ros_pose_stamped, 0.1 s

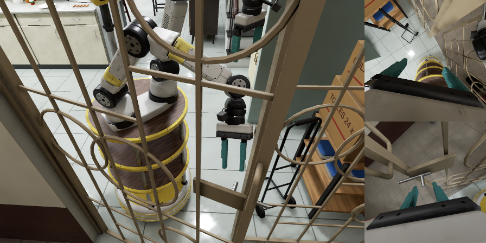R 720 -40 1055, 41 -40 -82, -88 -42 -23, 46. L 511 238 1293, 0 0 -100, 0 -100 0, 110. Camera 985 -456 1674, -59 46 -66, 65 76 -4
right_pose: {position: {x: 0.7201, y: -0.0404, z: 1.0549}, orientation: {x: 0.791, y: -0.534, z: 0.293, w: 0.055}}
right_gripper: {position: 0.0461}
left_pose: {position: {x: 0.5106, y: 0.2380, z: 1.2927}, orientation: {x: -1.000, y: 0.000, z: 0.001, w: 0.000}}
left_gripper: {position: 0.1100}

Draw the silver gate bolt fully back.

right_pose: {position: {x: 0.7344, y: -0.0430, z: 1.0420}, orientation: {x: 0.785, y: -0.540, z: 0.299, w: 0.055}}
left_pose: {position: {x: 0.5106, y: 0.2379, z: 1.2927}, orientation: {x: -1.000, y: 0.000, z: 0.001, w: 0.000}}
